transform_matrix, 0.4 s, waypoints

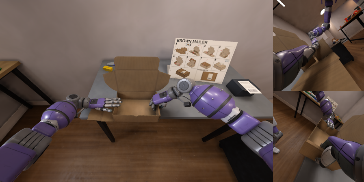R 444 -126 855, 0 -1 -100, 8 100 -1, 3, tips 15 41 122, 22 58 124, 4 60 122, -12 61 120. L 454 161 818, 3 -62 -78, 0 78 -62, 29, tips 55 -104 75, 23 -142 99, 4 -153 102, -18 -144 98. Base. Head 0 49. Camera 134 0 1371, 66 0 -75, 0 -100 0
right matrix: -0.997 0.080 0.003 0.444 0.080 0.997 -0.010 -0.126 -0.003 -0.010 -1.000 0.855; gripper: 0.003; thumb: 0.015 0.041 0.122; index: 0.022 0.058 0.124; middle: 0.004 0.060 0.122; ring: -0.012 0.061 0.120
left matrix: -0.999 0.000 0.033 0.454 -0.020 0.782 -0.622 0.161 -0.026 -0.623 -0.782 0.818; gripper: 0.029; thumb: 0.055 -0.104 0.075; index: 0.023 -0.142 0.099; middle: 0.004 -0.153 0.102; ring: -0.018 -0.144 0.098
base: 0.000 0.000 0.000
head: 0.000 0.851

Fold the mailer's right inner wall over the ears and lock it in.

right matrix: -0.996 0.085 -0.004 0.445 0.085 0.994 -0.070 -0.126 -0.002 -0.070 -0.998 0.835; gripper: 0.000; thumb: 0.020 0.073 0.104; index: 0.020 0.037 0.115; middle: 0.004 0.054 0.120; ring: -0.011 0.058 0.119
left matrix: -1.000 -0.019 0.013 0.452 -0.023 0.809 -0.588 0.163 0.000 -0.588 -0.809 0.803; gripper: 0.014; thumb: 0.056 -0.104 0.075; index: 0.032 -0.136 0.103; middle: 0.003 -0.153 0.103; ring: -0.024 -0.131 0.110
